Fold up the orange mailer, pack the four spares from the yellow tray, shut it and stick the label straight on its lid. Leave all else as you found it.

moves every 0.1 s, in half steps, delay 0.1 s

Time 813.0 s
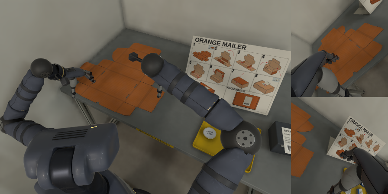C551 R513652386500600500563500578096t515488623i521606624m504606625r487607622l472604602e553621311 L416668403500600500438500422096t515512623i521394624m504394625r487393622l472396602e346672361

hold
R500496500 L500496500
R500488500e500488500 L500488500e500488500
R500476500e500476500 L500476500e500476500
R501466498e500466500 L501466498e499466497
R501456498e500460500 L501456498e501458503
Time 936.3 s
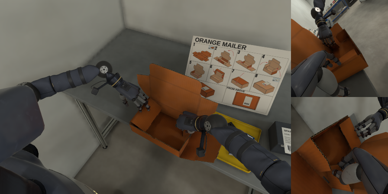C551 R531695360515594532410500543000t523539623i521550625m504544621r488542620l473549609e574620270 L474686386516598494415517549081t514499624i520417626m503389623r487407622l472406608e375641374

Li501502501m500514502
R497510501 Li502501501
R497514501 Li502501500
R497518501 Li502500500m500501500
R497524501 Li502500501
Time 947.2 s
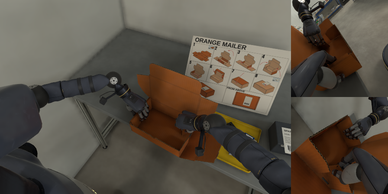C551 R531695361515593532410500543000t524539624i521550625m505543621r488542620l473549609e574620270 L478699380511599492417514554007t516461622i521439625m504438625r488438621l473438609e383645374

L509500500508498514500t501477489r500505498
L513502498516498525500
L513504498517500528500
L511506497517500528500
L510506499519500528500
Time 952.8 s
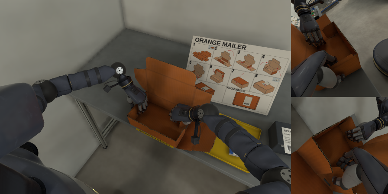C551 R527697372513594531408501538030t516523625i521568626m504568625r487569622l473571609e569624281 L475699390493599488416500554006t516461623i521440624m504440624r488440619l473440609e391642377

R490424501500504509500
R482422499499508518500
R477442496499510527500
R471468495498512533500t500502499
R469482494497514535500t500502500
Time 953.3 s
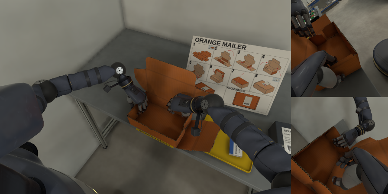C551 R522680371501595531411487544031t515523625i521568626m504569625r487569622l473571609e572618277 L475699390493599488416500554006t516461623i521440624m504440624r488440619l473440609e391642377

R468484496500514534500
R466484495500514534500
R467486493499516536500
R467484493499516536500
R467484493500514534500
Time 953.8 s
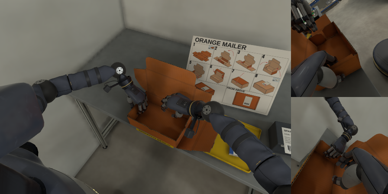C551 R512675370473591531428459556029t515525625i521568626m504569625r487569622l473571609e573626271 L475699390493599488416500554006t516461623i521440624m504440624r488440619l473440609e391642377

R466484495498516533500
R466488495499518531500t500502499i500498499r500499500l500499500
R461492497501524523500t500502500i500499500m500499501
R455496498501530514500t500503500i500498500m500497500r500498500l500497500
R457498499501530507500t500504499i500497499m500499499l500498500
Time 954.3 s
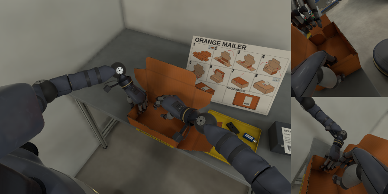C551 R502672369459583537450445567026t516526624i521567625m504568626r487568622l473570609e573630268 L475699390493599488416500554006t516461623i521440624m504440624r488440619l473440609e391642377

R465500501501526503500t499501500i500499500m500498500e492386560
R474502502501526498500i500499500m499500500r500498500l500498500e478396565 Le502502501
R474506502500532496500t500504499i500498500m500498500e462412573 Lt502477490m500509495
R470506504501536494500t500503500i500497500m500497500r500497500l500497500e455440573
R466508504501538494500t501505499i500497499m500498500e457478565
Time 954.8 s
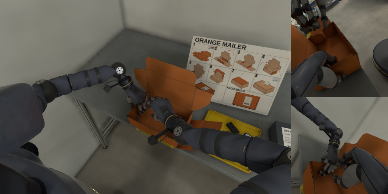C551 R494672370470582548470444577020t515530624i521564625m504566625r487565622l473567609e569605283 L475699390493599488416500554006t516461623i521440624m504440624r488440619l473440609e391642377

R462508502501538494500t501511497i500494498m500497499r500497500l500497500e457506561
R462506502501536494500t500500501i500499500m500499500
R460506503500536496500t500505498i500497499m500498499r500497500l500497500
R459504505500538496500t499496502i500501502m500497501
R459506505501538494500t500503499i500499500m500499500r500497500l500497500
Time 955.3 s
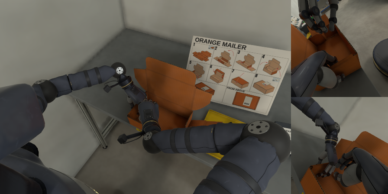C551 R485674371492583555495444583010t516536623i521560624m504562625r487561622l473563609e557604300 L475699390493599488416500554006t516461623i521440624m503440624r488440619l473440609e391642377

R459506507501538494500t501512496i500494498m500497499e440562551
R458510514502536496500t500499501i500499500m500499500e438582541
R458516527504536497500t500502500i500498500m500498500e431596535
R456520538505532496500t499493503i500502502m500498501e423582533
R461520538504524497500t500504499i500498499m500498499e429560525
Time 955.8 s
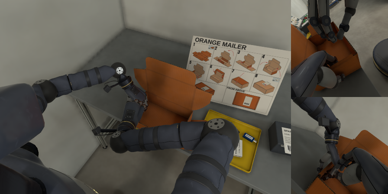C551 R475677375513582555520443580004t516539623i521557625m504559625r487559622l473561609e541622313 L475699390493599488416500554006t516461623i521440624m503440624r488440619l473440609e391642377

R470514534505516498500t501513495i500493497m500496498e447546514
R485508519503508499500t500502500i500498500m500499500
Rt500504499i500497500m500499500
Rt500501500i500498500
Rt500493502i500503501m500501501
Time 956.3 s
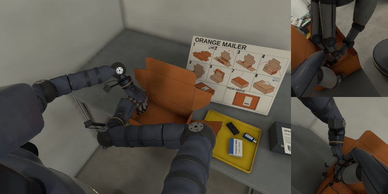C551 R470679380520581555527441576000t515543622i521555624m504557624r487559622l473561609e529632317 L475699390493599488416500554006t516461623i521440624m503440624r488440619l473440609e391642377

R503502499
R504508497503500499500
R505514496504500500500e503524490
R501518498e505532487
R502518501e502530488
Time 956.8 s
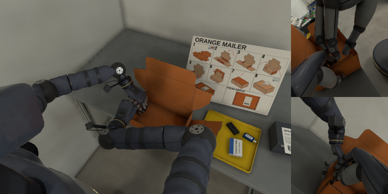C551 R471681380520580557527440575007t515536624i521558625m504558625r487559622l473561609e530634316 L475699390493599488416500554006t516461623i521440624m503440624r488440619l473440609e391642377

hold
R500504500
hold
Rt500497501
R502504501
R502508501t499496501
R502514501
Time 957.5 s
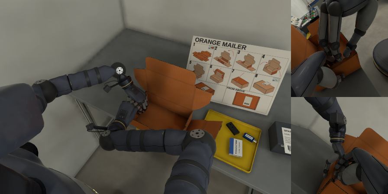C551 R471683380520580557527440575004t515538624i521558625m504558625r487559622l473561609e530638314 L475699390493599488416500554006t516461623i521440624m503440624r488440619l473440609e391642377

R502520501t499495502
R501522503t499493502
R503524504t499490503
R504526505498500499500t499486504
R505528503t499483505
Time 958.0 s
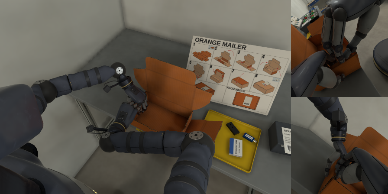C551 R470685379520579558527439574000t515546621i521558626m504558625r487559622l473561609e529639314 L475699390493599488415500553006t515461623i521440624m503440624r488440619l473440609e391642377

R504528505t499479506
R506526506t499475507
Rt500472507
Rt500469507
Rt500466507 Li499516494r501503499
Rt500464507 Lt502481492i499514494m501508496
R506530506t500461506 Lt501487495i499510496m501507497r500502500
R506534506t500459506 Lt501490497i499507497m501505498r500501500l500499500
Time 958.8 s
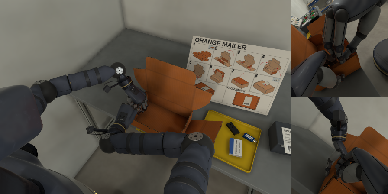C551 R470685379520579558527438574000t515548621i521559626m504558625r487559622l473561609e529640314 L475699390493599489415500553006t515461623i521440625m503440624r489440619l473440609e391642377

R506536506t500457505 Lt501493498i499505498m501504498
Rt501456505 Lt501495499i500504499m501503499r500500501
Rt501455505 Lt501496499i500503499r500499500l499499501
Rt501455506 Lt501496499i500502500m500502500r500499500
Rt501454506 Lt501495498i500503499r499498501
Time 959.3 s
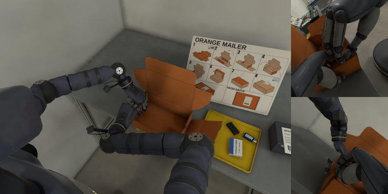C551 R470685380520578559527438573000t515546620i521558626m504558625r487559622l473561609e529640313 L475699390493599489415500553008t515463623i520440625m505440624r488439620l473438609e391642377

Rt502454506 Lt501495499r499497502l500501500
L501506503i500503499
Lt502496499i500502500r500499500
Rt503455505 Lr500501500l500501500
hold
Lt502492498i500504499m500503499l500501500
Lt503484494i500508497m500505498r500502499l500502500
Rt503454505 Lt504476490i500512495m500508497r500503499
Ll500502499
Rt504454505 Li500512496l500502499
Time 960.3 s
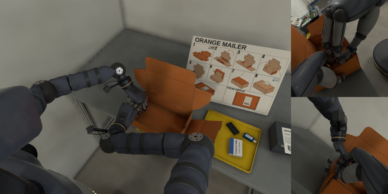C551 R470685379520578559527438573000t516546621i521558626m504558625r487559622l473561609e529640313 L475699390493599488415500553007t515462623i520440625m504440624r487439621l473441609e391642377

Rt504454504
Rt504455504 Ll500501500
R502506505498500499500 Lt504477490r500501500
R502512505496500500500
R499524502491498500500
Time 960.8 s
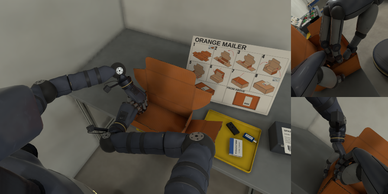C551 R471683380520578559527437573005t518537623i521558626m504558625r487559622l473561609e530640313 L475699390493599488416500554006t516462623i521441625m504441624r487440621l473442609e391642377

R500524496489498499500
R501514498491498500500t501463503 Li499512495r501502499
R502508496t500463503
R506508494494498499500t499465503
R507518492t497468502
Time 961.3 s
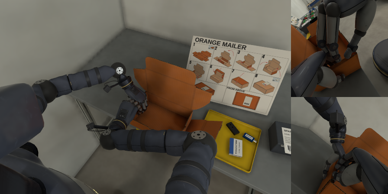C551 R471682380520580556526440576010t521533624i521558626m504558625r487559622l473561609e531638313 L475699390493599488416500554006t516462623i521441625m504441624r488440621l473442609e391642377

R504528493t495471502
Rt494472502
Rt492472503
Rt491472503
Rt490473503
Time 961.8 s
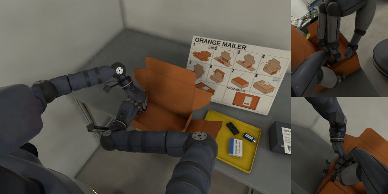C551 R471683379519580556526440576007t520536624i521558626m504558625r487559622l473561609e531639313 L475699390493599488416500554006t516462623i521441625m504441625r488440621l473442609e391642377

R505524498t489472503
R508530498t488472503
R510534499t488472502
R512540500t488471502
R512540502t488469502
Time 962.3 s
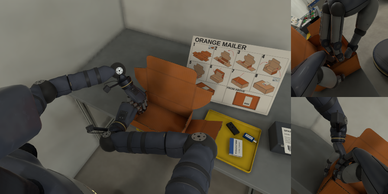C551 R470683379519580557526440576002t518541624i521558626m504558625r487559622l473561609e531639313 L475699390493599488416500554006t515462623i520440625m504440625r488440621l472441609e391642377

R514540503t487467503
R515542506t487465503 L501506503499500502500
R515542506t487463503
R518544505t488462503
hold
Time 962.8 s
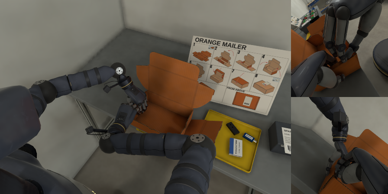C551 R469685378519580557525440576000t516546621i521558626m504558625r487559622l473561609e530641313 L475699390493599488416500554006t515462623i520440625m504440625r488440621l472441609e391642377

R519542506t489460505
Rt489458505
Rt489457505
Rt490456505
hold
R519542506 Lt504481492i500510496m501507497r499501500
R519544506t491456506 Lt503486495i500508498m501505498r499500500
Lt503490497i500506498m500504498
R519546506 Lt503493498i500504499
L501506503t502494499i500503499m500503499l501500500
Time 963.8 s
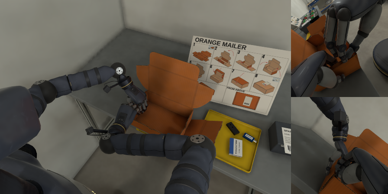C551 R470685378519580557525440576000t516547620i521558626m504558625r487559622l473561609e530641312 L475699389493599489416500553007t515462624i521440625m504440625r487440621l472442609e391642377

Rt491455505 Lt502495498
Rt492455505 Lt502496498i500502499r500499501
Lt502496499m500502499
hold
Rt492454506 Li500502500r501501500
R518546508 Lt502496499l499500500
Lt502493497i500503499
Rt493454506 Lt503482493i500509497m501506498r500503499l500501500
Lt505470485i499516493m501509496r500504498
Lt505469485i499517494m501510496l501502500
hold
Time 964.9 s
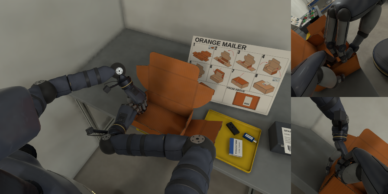C551 R470685378519580557525440576000t517548620i521559626m504558625r487559622l473561609e530641312 L475699389493599489415500553006t515461623i520440625m504440624r488440621l472441609e391642377

Li500516494l500502499
Rt493454506 Li500516493l500503499
R518548510 Ll500502499
Rt494454506
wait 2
L504508505502498508500
L507510504506498517500
Rt495454506 L509514505508498523500
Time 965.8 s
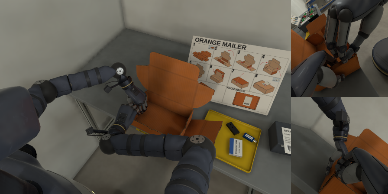C551 R470685378519580557525440576000t517548620i521559626m504558625r487559622l473561609e530641312 L475699389489599490415496553006t515461623i521441625m505441625r488440621l472442609e392642377

L511516506508498523500
L511518506508496523500t506469483r500502500
L510520508507496520500
L507520508504498514500t506467483i499513495m500507497r500501500l499500500
Rt495453506
